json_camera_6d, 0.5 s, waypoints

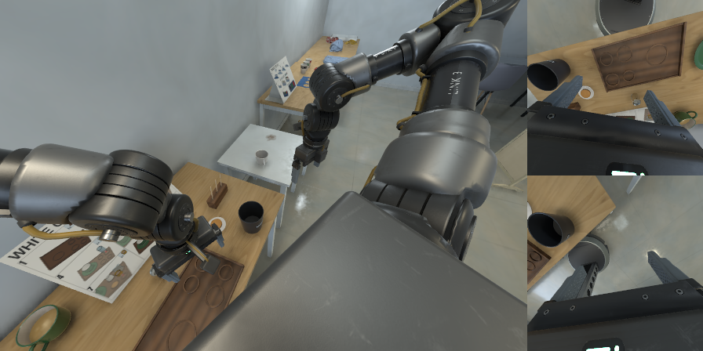R 150 -16 618, 0 67 74, 75 -49 44, 110. L -158 203 429, 0 67 74, -75 49 -44, 110. Base. Head -41 48. Camera 1574, 0 -67 -74
{"right": {"position": [0.150, -0.016, 0.618], "rotation": [-0.657, -0.559, 0.505, 0.754, -0.489, 0.440], "gripper": 0.110}, "left": {"position": [-0.158, 0.203, 0.429], "rotation": [0.658, 0.559, -0.504, -0.753, 0.489, -0.440], "gripper": 0.110}, "base": [0.000, 0.000, 0.000], "head": [-0.717, 0.837]}

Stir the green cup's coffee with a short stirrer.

{"right": {"position": [0.152, -0.015, 0.618], "rotation": [-0.657, -0.560, 0.504, 0.754, -0.488, 0.440], "gripper": 0.110}, "left": {"position": [-0.156, 0.203, 0.429], "rotation": [0.658, 0.560, -0.504, -0.753, 0.489, -0.441], "gripper": 0.110}, "base": [0.001, 0.000, 0.042], "head": [-0.718, 0.837]}
